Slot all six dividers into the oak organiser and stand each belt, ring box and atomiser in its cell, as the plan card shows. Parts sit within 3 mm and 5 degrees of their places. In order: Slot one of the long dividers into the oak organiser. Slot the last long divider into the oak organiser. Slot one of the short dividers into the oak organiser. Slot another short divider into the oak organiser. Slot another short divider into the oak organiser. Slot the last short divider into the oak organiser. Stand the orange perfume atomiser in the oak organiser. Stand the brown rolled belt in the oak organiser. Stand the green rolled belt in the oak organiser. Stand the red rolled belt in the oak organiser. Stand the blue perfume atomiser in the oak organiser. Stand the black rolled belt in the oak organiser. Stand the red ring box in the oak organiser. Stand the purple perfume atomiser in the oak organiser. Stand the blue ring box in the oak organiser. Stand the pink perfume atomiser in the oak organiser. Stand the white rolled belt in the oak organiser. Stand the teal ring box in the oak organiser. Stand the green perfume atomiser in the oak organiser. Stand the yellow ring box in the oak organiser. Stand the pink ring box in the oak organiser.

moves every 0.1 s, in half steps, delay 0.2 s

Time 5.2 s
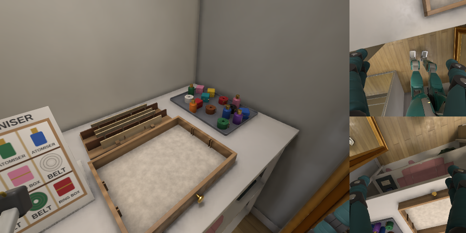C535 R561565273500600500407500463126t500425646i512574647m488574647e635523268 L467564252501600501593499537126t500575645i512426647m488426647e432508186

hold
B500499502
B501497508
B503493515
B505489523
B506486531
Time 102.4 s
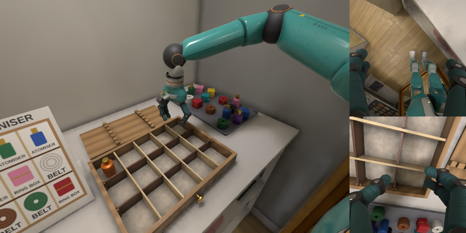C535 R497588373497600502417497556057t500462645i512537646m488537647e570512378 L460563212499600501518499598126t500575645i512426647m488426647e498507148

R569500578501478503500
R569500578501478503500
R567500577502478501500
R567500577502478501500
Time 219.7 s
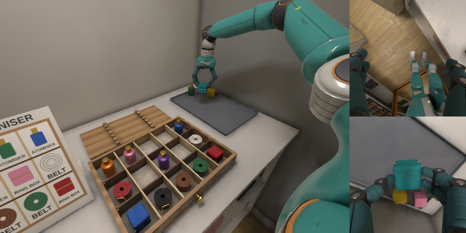C535 R532584441497600501406497535041t500471645i512529646m488529646e584505388 L456563211499600501508499600126t500575645i512426647m488426647e501507150

R452500407497512501500
R452500407500512500500
R449500408500512500500
R448500405497512501500
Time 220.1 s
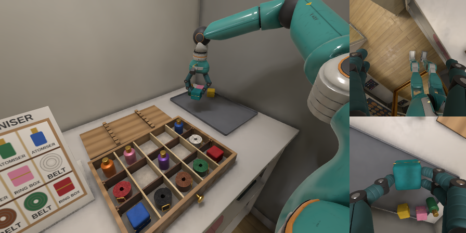C535 R521583421498600501410498543041t500471645i512529646m488529646e587504387 L456563211499600501508499600126t500575645i512426647m488426647e501507150

R450500406497512501500
R450500406498512499500
R449500408500512500500
R449500408499512502500
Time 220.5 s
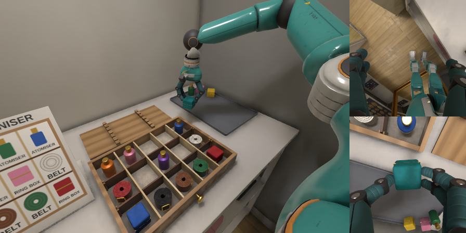C535 R511583401498600502414498551041t500471645i512529646m488529646e584504388 L456563211499600501508499600126t500575645i512426647m488426647e501507150

R449500408497512501500
R450500406498512499500
R450500406500512500500
R449500408499512502500e428508495
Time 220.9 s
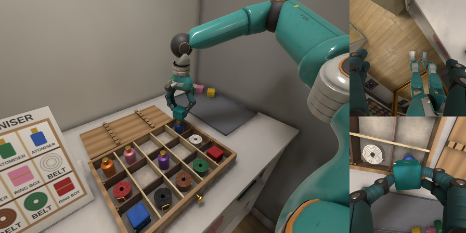C535 R500583381498600501419498558041t500471645i512529646m488529646e574506389 L456563211499600501508499600126t500575645i512426647m488426647e501507150

R449500408497512501500
R449498408500512500500
R450502409500514500500
R450500406500512500500
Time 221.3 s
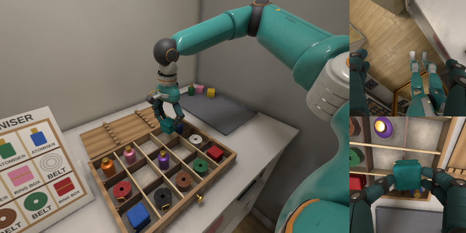C535 R489583360498600501424498565041t500471645i512529646m488529646e558509388 L456562211499600501508499600126t500575645i512426647m488426647e501507150

R450498406499512502500
R452502410499512502500
R458516423500510500500e425510461
R466530439500508500500e439512466
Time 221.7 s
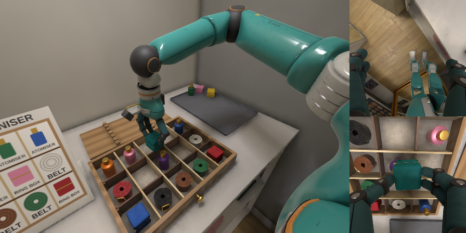C535 R479583340498600502431498572041t500471645i512529646m488529646e540512383 L456563211499600501508499600126t500575645i512426647m488426647e501507150

R480542465e461518479
R493538486
R499526497
hold
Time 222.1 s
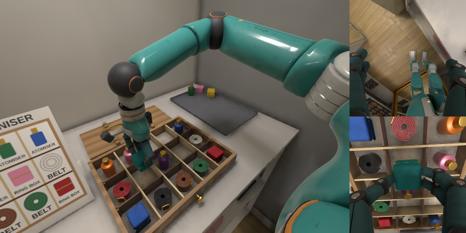C535 R472588327499600502435498576041t500471645i512529646m488529646e527515376 L456563211499600501508499600126t500575645i512426647m488426647e500507150

hold
hold
R498518499498502499500
R498538499
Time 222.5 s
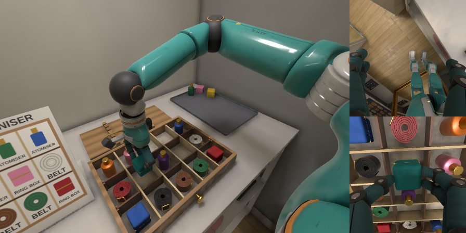C535 R471592326498600502435497576041t500471645i512529646m488529646e526517375 L456562211499600501508499600126t500575645i512426647m488426647e500507150

R500552500
R502552501
R500542500
R500528500t500508499i500493499m500493499
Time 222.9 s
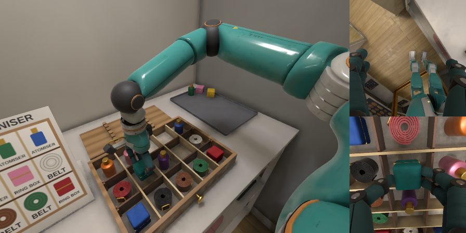C535 R471597326499600501436498577041t500471645i512529646m488529646e525520375 L456563211499600501508499600126t500575645i512426647m488426647e500507150

Rt500503500i500498500m500498500
Rt500499500i500501500m500501500
R500500500t500498500i500502500m500502500
Ri500503500m500503500
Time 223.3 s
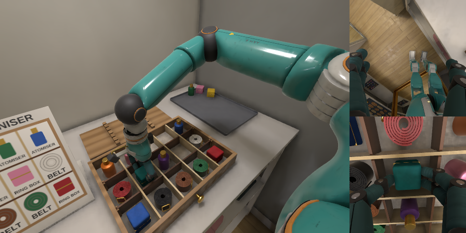C535 R471605326499600501436498577042t500470645i512529646m488529646e524523375 L456563211499600501508499600126t500575645i512426647m488426647e500507150

Ri500502500m500502500
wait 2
R500476500
R502452504i500499500m500499500
R509434518502498501500
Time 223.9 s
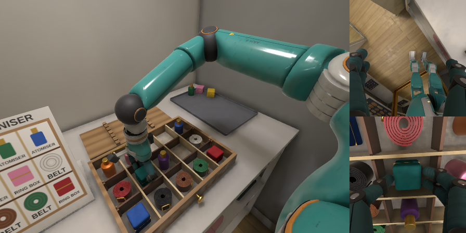C535 R471605326499600501436498577047t500468645i512532646m488532647e524523375 L456563211499600501508499600126t500575645i512426647m488426647e500507150

R519432537503494499500e537458517
R535444559507490497500
R549460574507488497500
R558472582508488498500
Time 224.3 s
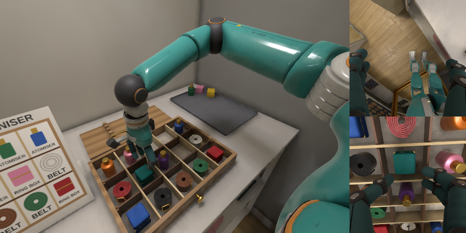C535 R473593330498600502434497575046t500468645i512531647m488531647e529517377 L456563211499600501508499600126t500575645i512426647m488426647e501507150

R562474583508488498500t500499500i500501500
R565476582511488498500
R566476581511488498500
R562476580510486499500
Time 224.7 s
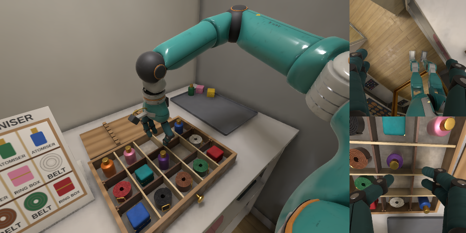C535 R485586347499600508428494569046t500468645i512531647m488531647e546511385 L456563211499600501508499600126t500575645i512426647m488426647e501507150

R562476583510486499500
R561478585508486498500
R558480585508486498500m500501500
R555484590508488498500
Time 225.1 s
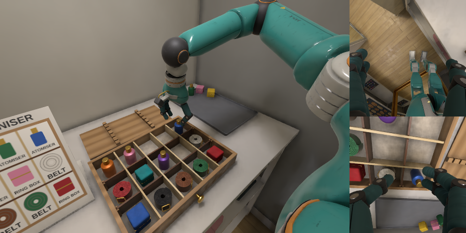C535 R498580366498599516421489561047t500467645i512532646m488531647e566507389 L456563211499600501508499600126t500575645i512426647m488426647e501507150

R551486592508488498500
R546492596509486497500
R540496599508486496500e547498491
R531502601508486496500e533502493
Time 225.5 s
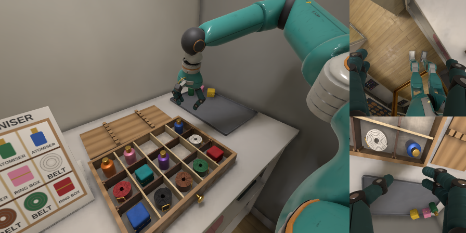C535 R510577385497598521416486552048t500467645i512532646m488532647e584504387 L456563211499600501508499600126t500575645i512426647m488426647e501507150

R524506600508486496500e519502496
R521512605506486494500
R515514604506488494500
R510518603506488492500
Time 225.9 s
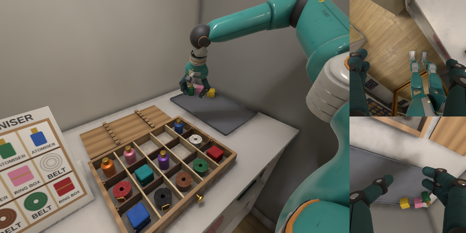C535 R517577407498597526410487542048t500467645i512532646m488532647e592503386 L456563211499600501508499600126t500575645i512426647m488426647e501507150

R505520604506488492500
R501524602507490493500
R499526603507490493500
R499526603506488492500
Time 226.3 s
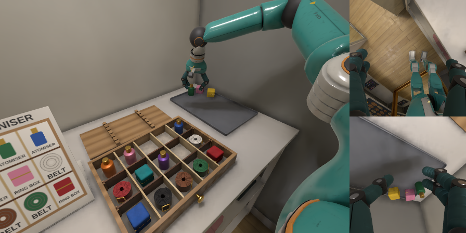C535 R520580429500596528406491533048t500467645i512532646m488532647e588504387 L456563211499600501508499600126t500575645i512426647m488426647e501507150

R499524603506488492500
R501524602507490493500
R502522600508490496500
R505520593508488496500
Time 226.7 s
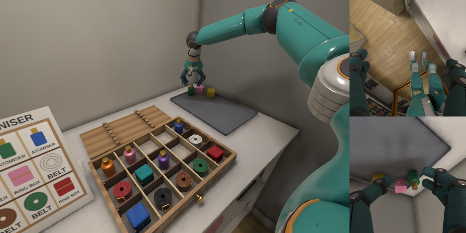C535 R520586451504595531403495525048t500467645i512532646m488532647e575509390 L456563211499600501508499600126t500575645i512426647m488426647e501507150

R509516580507490497500
R506520552504494498500
R504524527
R501516510503498499500
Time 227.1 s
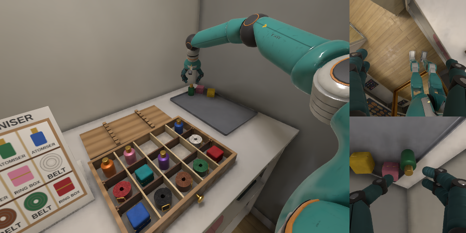C535 R521591471504593536402497518048t500467645i512532646m488532647e561519390 L456563211499600501508499600126t500575645i512426647m488426647e501507150

hold
hold
hold
R497516501
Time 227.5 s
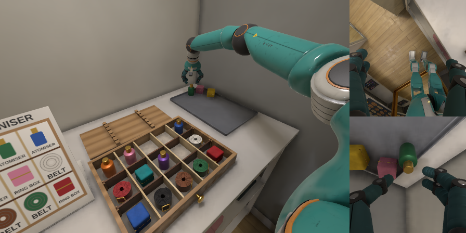C535 R521594475504593537401498516048t500467645i512532646m488532647e557523390 L456563211499600501508499600126t500575645i512426647m488426647e501507150

R497530501498500499500
R497542501
R499544502
R500542500
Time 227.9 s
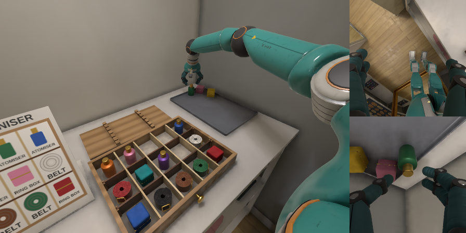C535 R521596475504593537401498516048t500467645i512532646m488532647e556526390 L456563211499600501508499600126t500575645i512426647m488426647e501507150

R500534500
R500518500
hold
hold
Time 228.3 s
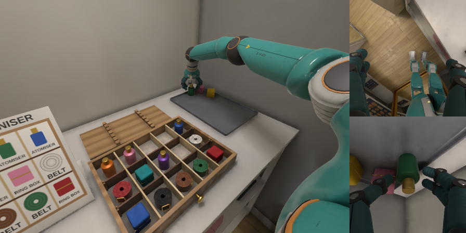C535 R521606475504593536401498516048t500467645i512532646m488532647e553532390 L456563211499600501508499600126t500575645i512426647m488426647e501507150

R500500500t500504500i500496500m500496500
Rt500505500i500495500m500495500
Rt500505500i500495500m500495500
Rt500505500i500495500m500495500
Rt500505500i500495500m500495500
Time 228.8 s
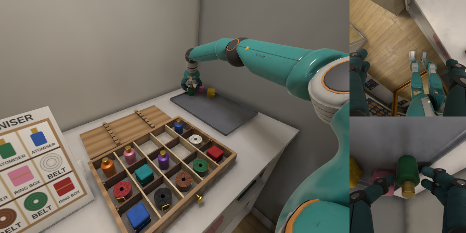C535 R521607475504593536401498516042t500470645i512529647m488529647e553533390 L456563211499600501508499600126t500575645i512426647m488426647e501507150

Rt500505500i500495500m500495500
Rt500501500i500499500m500499500
Rt500505498i500497499m500497499
Rt500509497i500494498m500494498
Rt500512496i500492497m500491497
Rt500511497i500492498
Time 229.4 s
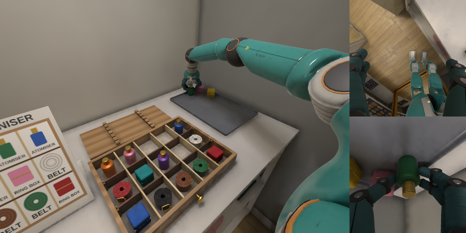C535 R521607475504593536401498516035t500474646i512525647m488525647e553533390 L456563211499600501508499600126t500575645i512426647m488426647e501507150

Ri500492498
hold
Rm500492498
hold
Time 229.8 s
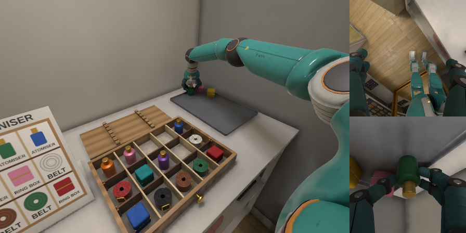C535 R521607475504593536401498516033t500475645i512524646m488525646e553533390 L456563211499600501508499600126t500575645i512426647m488426647e501507150

R500496500
R499474497e504470501
R497448493500502500500
R494424477500504500500
R486416457500506500500
R478428432500508500500
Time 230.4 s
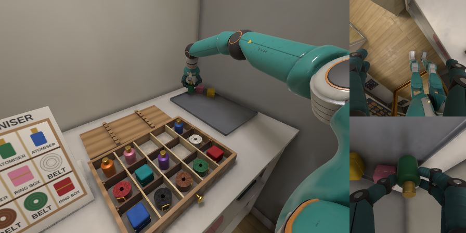C535 R521601474504593536401498517033t500475645i512524646m488525646e554527390 L456563211499600501508499600126t500575645i512426647m488426647e501507150

R470450412500510500500
R465474402500512500500
R461490397499514502500
R460498394497514501500
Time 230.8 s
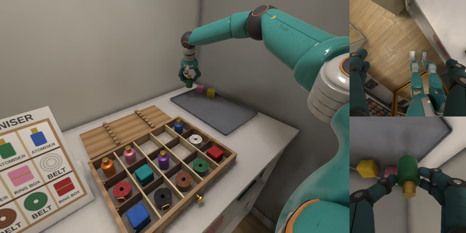C535 R516585461507593537402498522033t500475645i512524646m488525646e566512390 L456563211499600501508499600126t500575645i512426647m488426647e501507150

R460500394498514499500
R462502392498514499500
R460500394497514501500
R460500394499514502500
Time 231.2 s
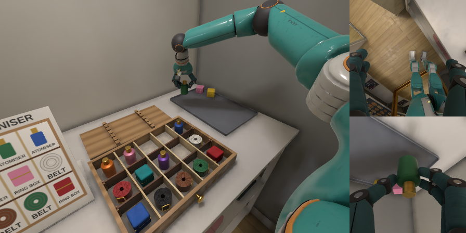C535 R507584436511593536406498533033t500475645i512524646m488525646e569509389 L456563211499600501508499600126t500575645i512426647m488426647e501507150

R463502393500514500500
R463500393498514499500e459496497
R462500395498514499500e451494491
R462498395500514500500
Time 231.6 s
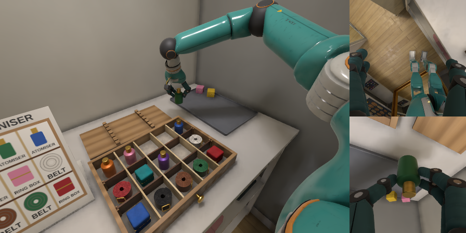C535 R500584413514592535409498542033t500475645i512524646m488525646e565509389 L456563211499600501508499600126t500575645i512426647m488426647e501507150

R464500396498514499500
R462500395498514499500
R461502397500514500500
R468510408500512500500
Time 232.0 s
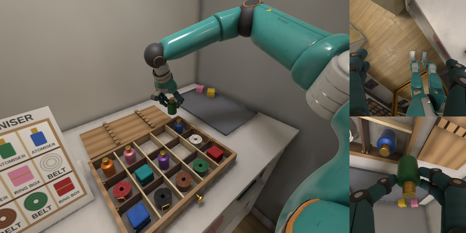C535 R492584390518593533414498552033t500475645i512524646m488525646e554509387 L456563211499600501508499600126t500575645i512426647m488426647e501507150

R474520424499510502500
R485534451498506499500e458510484
R491540477498504499500e473508489
R497526493
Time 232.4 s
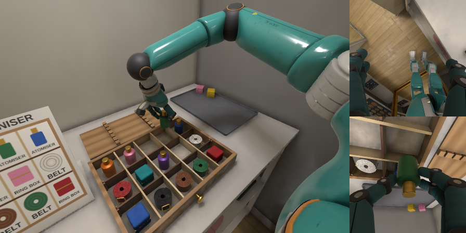C535 R486587371520593532419497558033t500475645i512524646m488525646e541511383 L456563211499600501508499600126t500575645i512426647m488426647e501507150

hold
R500500500
hold
hold
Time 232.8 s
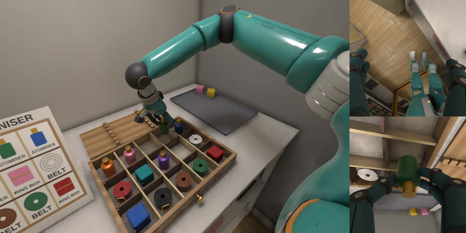C535 R485591370521593531420498559033t500475645i512524646m488525646e537512381 L456562211499600501508499600126t500575645i512426647m488426647e501507150

hold
R498518499
R498538499
R498552499500498500500
R500552500
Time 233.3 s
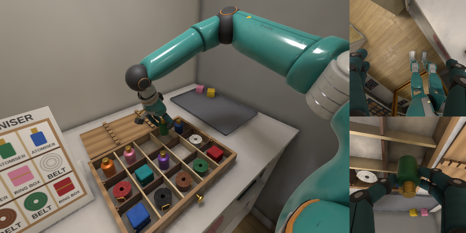C535 R485593370521593531420498559033t500475645i512524646m488525646e537512381 L456563211499600501508499600126t500575645i512426647m488426647e501507150

R500540500
R500526500t500508498i500494499m500494499
R502512501t500503500i500498500m500498500
Rt500499500i500501500m500501500
